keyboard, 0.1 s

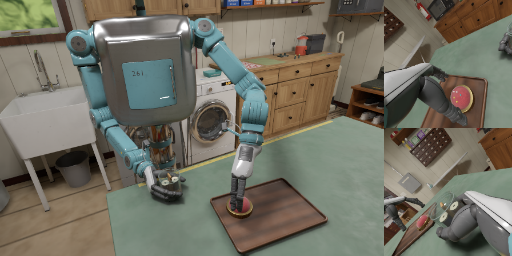R -70 480 549, 98 12 -18, -19 12 -97, 41, tips 16 19 123, 21 82 127, 5 67 125. L 108 441 471, 0 100 0, 35 0 94, 96, tips 15 11 123, 23 -105 125, 6 -102 126. Camera 511, -3 44 90, 100 6 0

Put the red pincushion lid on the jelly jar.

R> x15 thumb 0 1 -1
